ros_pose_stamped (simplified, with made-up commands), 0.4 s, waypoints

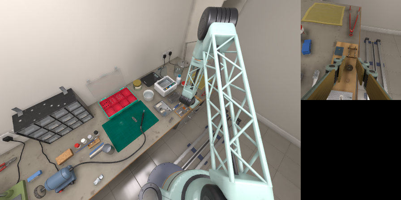R 771 23 824, 57 -34 -75, -51 -86 0, 34. Base. Camera 47 234 1758, 53 19 -83, 34 -94 0
pose: {position: {x: 0.7710, y: 0.0231, z: 0.8241}, orientation: {x: 0.901, y: -0.247, z: 0.343, w: 0.096}}
gripper: {position: 0.0338}
base: {forward: 0.0000, left: 0.0000, turn_left: 0.000}

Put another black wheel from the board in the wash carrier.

pose: {position: {x: 0.7706, y: 0.0227, z: 0.8024}, orientation: {x: 0.901, y: -0.246, z: 0.344, w: 0.096}}
